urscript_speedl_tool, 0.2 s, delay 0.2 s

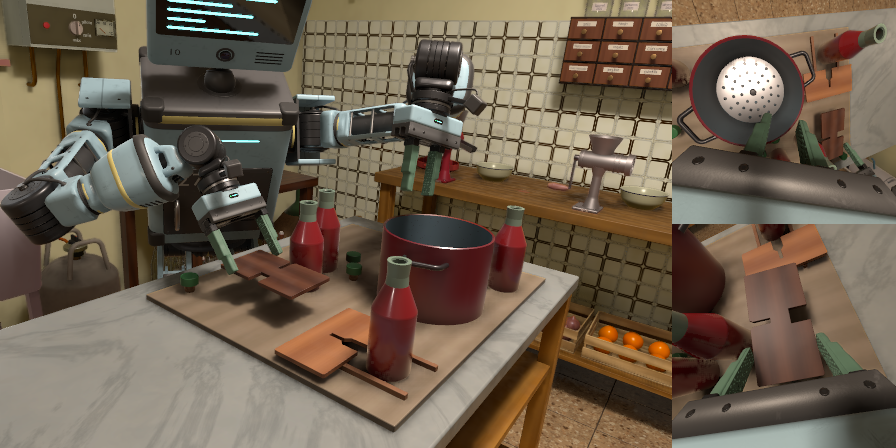R -119 316 798, 50 79 -36, -67 8 -74, 86. L 147 181 817, -11 95 -30, -86 -24 -45, 35. Base. Camera 393, 2 30 95, 100 -6 0

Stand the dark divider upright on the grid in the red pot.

speedl(in_tool([0.135, -0.093, -0.167, 0.14, 0.20, 0.67]), a=5) # right
rq_move(79) # right
speedl(in_tool([-0.016, 0.154, -0.099, -0.72, 0.11, -0.01]), a=5) # left
rq_move(174) # left
set_base([0.000, 0.000, 0.00])
